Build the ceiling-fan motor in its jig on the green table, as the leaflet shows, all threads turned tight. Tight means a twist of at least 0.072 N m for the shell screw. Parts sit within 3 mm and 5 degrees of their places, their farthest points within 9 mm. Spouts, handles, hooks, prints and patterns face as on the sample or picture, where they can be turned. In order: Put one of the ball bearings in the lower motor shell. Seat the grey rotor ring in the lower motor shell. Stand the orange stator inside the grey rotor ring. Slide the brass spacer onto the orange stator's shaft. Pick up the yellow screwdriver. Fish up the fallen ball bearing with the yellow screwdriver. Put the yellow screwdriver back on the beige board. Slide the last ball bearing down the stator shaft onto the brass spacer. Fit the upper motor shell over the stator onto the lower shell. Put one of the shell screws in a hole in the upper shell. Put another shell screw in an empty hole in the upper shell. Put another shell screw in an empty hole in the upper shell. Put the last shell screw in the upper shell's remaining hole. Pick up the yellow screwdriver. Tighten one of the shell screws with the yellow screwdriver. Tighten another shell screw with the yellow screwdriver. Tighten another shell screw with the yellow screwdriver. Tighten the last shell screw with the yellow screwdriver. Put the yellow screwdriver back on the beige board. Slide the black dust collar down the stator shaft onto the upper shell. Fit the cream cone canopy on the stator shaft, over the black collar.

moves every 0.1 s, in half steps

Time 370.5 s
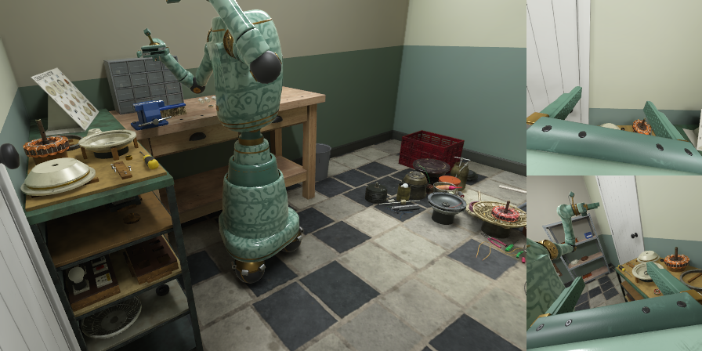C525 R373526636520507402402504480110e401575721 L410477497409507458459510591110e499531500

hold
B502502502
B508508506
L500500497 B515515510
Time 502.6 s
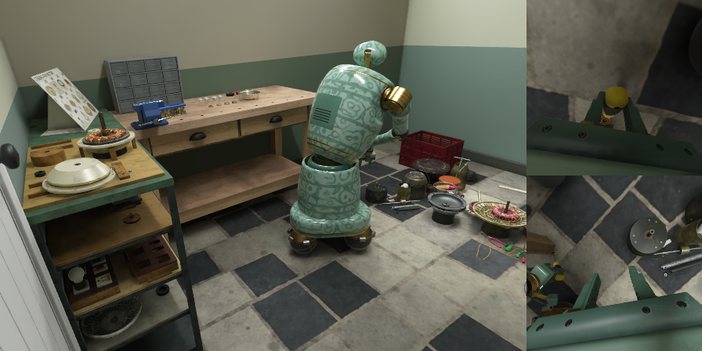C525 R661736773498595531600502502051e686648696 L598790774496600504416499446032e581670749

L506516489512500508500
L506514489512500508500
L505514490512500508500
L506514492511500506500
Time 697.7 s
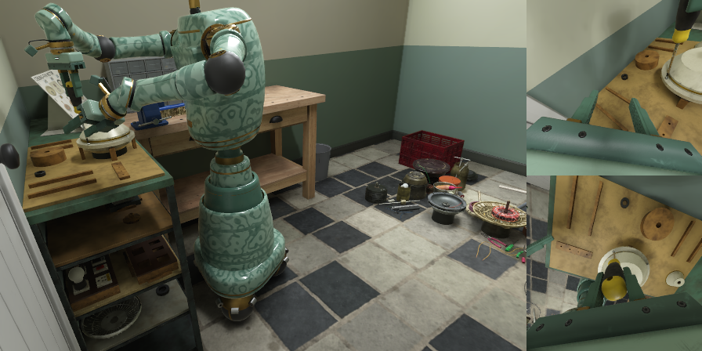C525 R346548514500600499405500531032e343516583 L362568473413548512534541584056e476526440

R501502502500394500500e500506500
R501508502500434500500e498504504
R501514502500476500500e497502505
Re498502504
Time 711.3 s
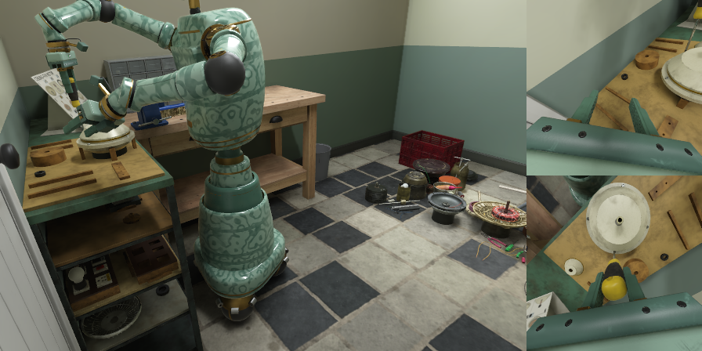C525 R329549541502600501515500401032e341482611 L362568473413548512534541584056e476527440

R501494502502410499500
R500498500500390500500
R500498500498386501500
R501500502500384500500
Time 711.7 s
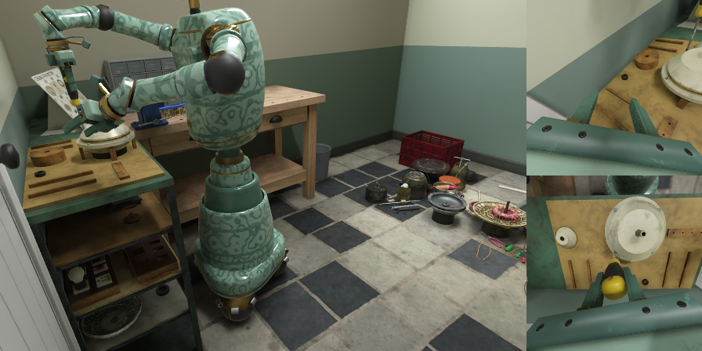C525 R329548541502600502579500438032e338490612 L362568473413548512534541584056e476527440

R501500502500384500500
R500498500500384500500
R502498499500384500500
R503500500502384499500
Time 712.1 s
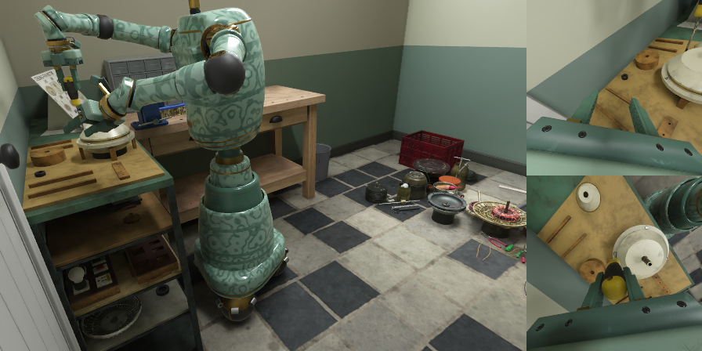C525 R329548541500600502598499522032e335498612 L362568473413548512534541584056e476527440

R501500502500384500500
R500500500500386500500
R500500500500384500500
R502500499500384500500
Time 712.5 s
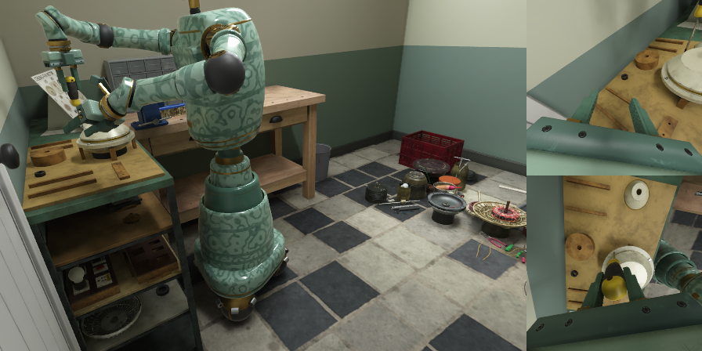C525 R329548541499600501546499589032e334506612 L362568473413548512534541584056e476527440

R503498500500386500500
R501498502500386500500
R501500502500384500500
R503500500500384500500e500524494
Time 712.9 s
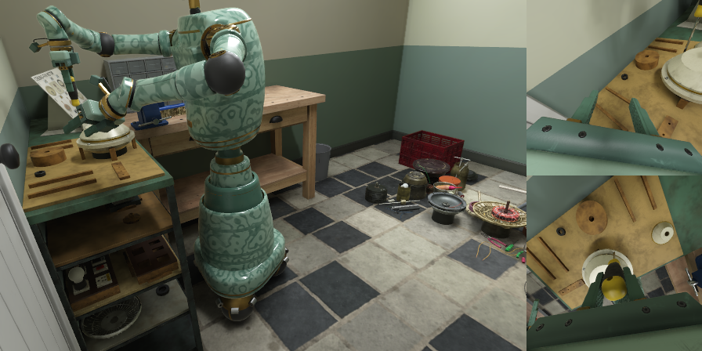C525 R329548541499600500472500596032e333515611 L362568473413548512534541584056e476527440

R503498500502384499500e502510499
R503498500500384500500e500504500
R500498500499384498500e500504503
R500500500499386498500e500500503
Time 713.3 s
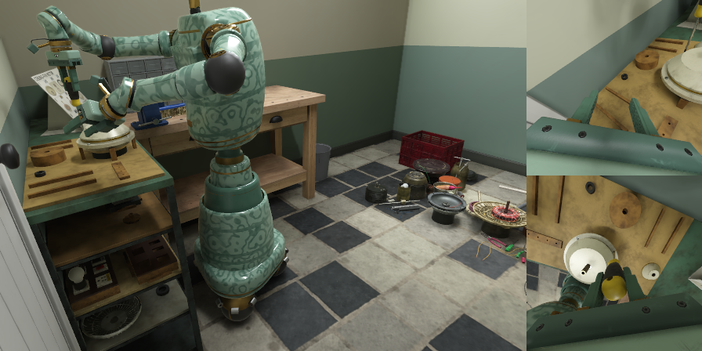C525 R329548541500600498405501530032e333516610 L363568473413548512534541584056e476526440

R500502500500392500500
R501510502500432500500e500514497
R501514502500476500500
R501510502
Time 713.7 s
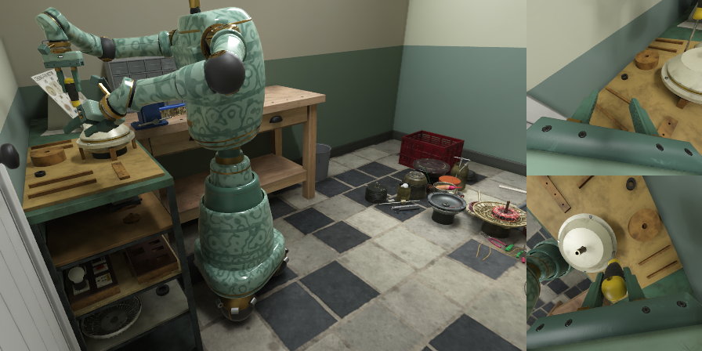C525 R329549541501600498402500478032e333518610 L363568473413548512534541584056e476526440

hold
hold
R500510500502550499500
R500510500502600499500
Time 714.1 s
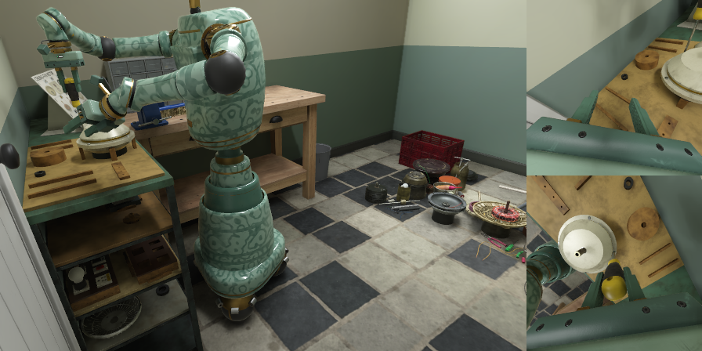C525 R329549541501600498400500492032e333517611 L363568473413548512534541584056e476526440

R500510500500618500500
R500510500500620500500
R498510501500620500500
R498510501500620500500
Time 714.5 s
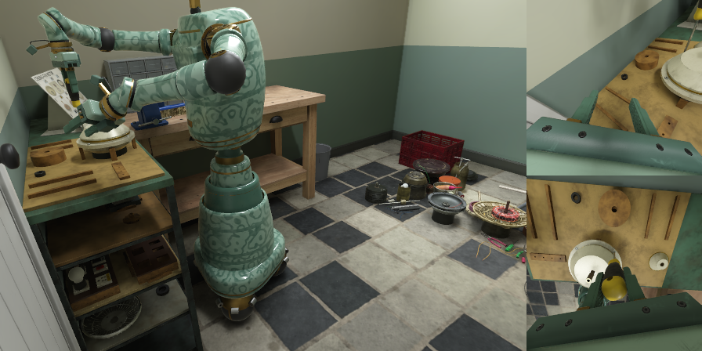C525 R329549541499600498430501571032e333508613 L363568474413548512534541584056e476526440

R498510501500620500500
R497510500503620500500
R497510500503622500500
R498510501501620502500
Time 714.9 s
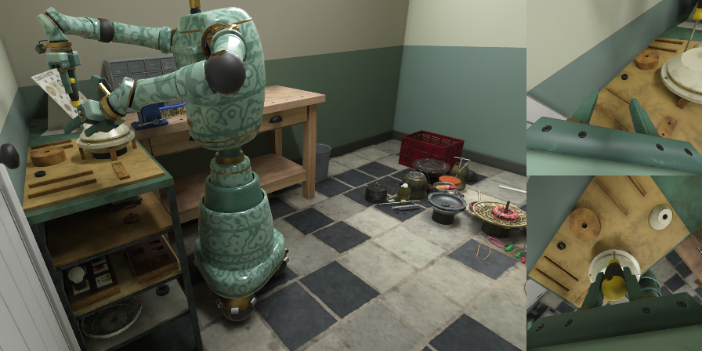C525 R329549541500600500511500599032e335499613 L363568473413548512534541584056e476526440

R500510503501620502500
R497510503503620500500
R497510503503620500500
R498510504503620500500
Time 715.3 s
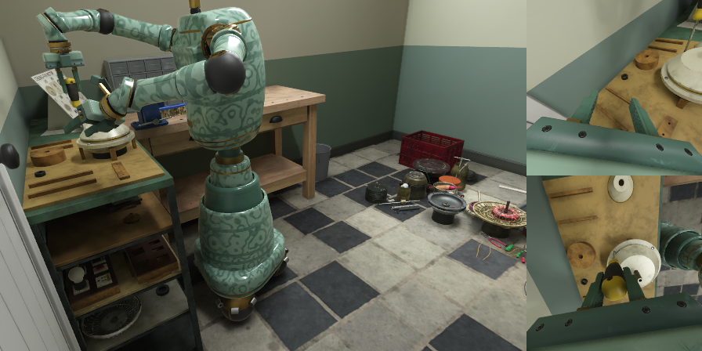C525 R329550541500600501577500564032e337491613 L363568473413548512534541584056e476526440

R500510503503618500500
R500508503504622499500
R500508503504622499500
R498508504504620499500
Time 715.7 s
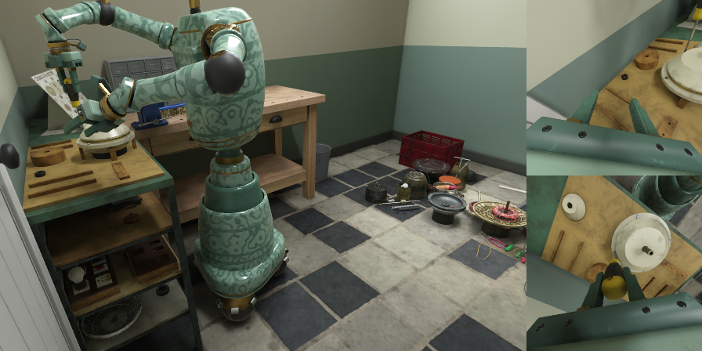C525 R329550540501600501595499470032e340483611 L363568473413548512534541584056e476526440

R500508506502620499500e506488495
R500510506502620499500e497504500
R501510504503620497500e497506500
R500506503503612497500e502498496
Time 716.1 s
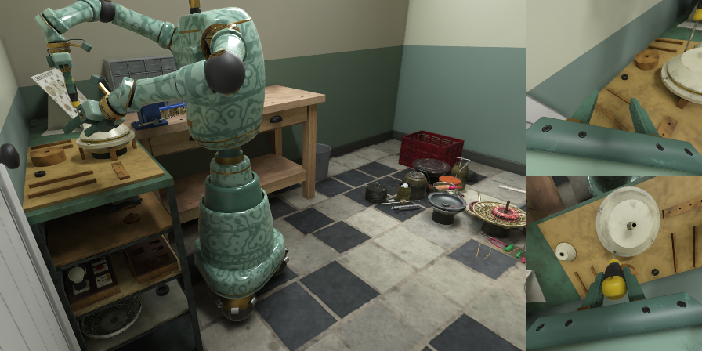C525 R329550541502600500537499407032e341481611 L363568473413548512534541584056e476526440

R501496504503572497500
R501488504502520499500
R503488503502458499500
R501492502502408499500
